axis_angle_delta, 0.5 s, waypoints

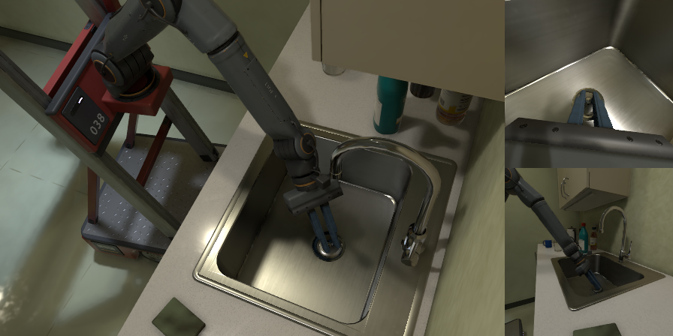R 721 -334 689, 39 -49 -78, -79 -61 0, 17. Camera 791 -806 1743, -25 51 -82, 96 25 -13

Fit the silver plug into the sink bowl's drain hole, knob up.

position: 0.0 0.0 -0.2; rotation: 0.73 0.66 0.17 1.5; gripper: 3.0
